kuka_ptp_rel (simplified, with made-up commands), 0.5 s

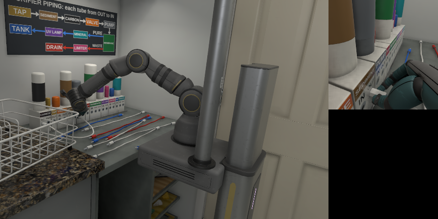R joints -13 55 9 76 104 -57 -7, 653 57 54, 65 -1 -76, -2 -100 0, 0, tips 13 32 103, 13 52 106, 6 38 53. Torso joints 580. Base. Camera -323 880 447, 49 -84 -26, -85 -52 9

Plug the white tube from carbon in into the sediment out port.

PTP_REL {A1 0.10, A2 -0.48, A3 0.01, A4 0.56, A5 -0.04, A6 0.06, A7 0.08}
GRIP(3.6)
SET_thumb({thumb_x -5.0, thumb_y -33.2, thumb_z 17.5})
SET_index({index_x -8.2, index_y 36.0, index_z 19.7})
SET_base({forward -0.3, left -0.2, turn_left -0.03})
